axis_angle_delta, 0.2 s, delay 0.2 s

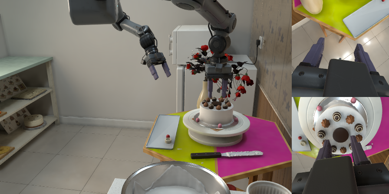R 486 -225 185, 0 0 -100, 100 -9 0, 45. L 299 110 183, 32 -53 -78, -85 -52 0, 70. Base. Camera 150 -1261 553, 4 94 -33, 100 -5 -3

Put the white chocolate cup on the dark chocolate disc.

right position: -5.8 -1.7 1.4; rotation: 0.05 0.05 -1.00 2.1
left position: 0.0 0.0 0.0
base: 0.0 0.0 0.0
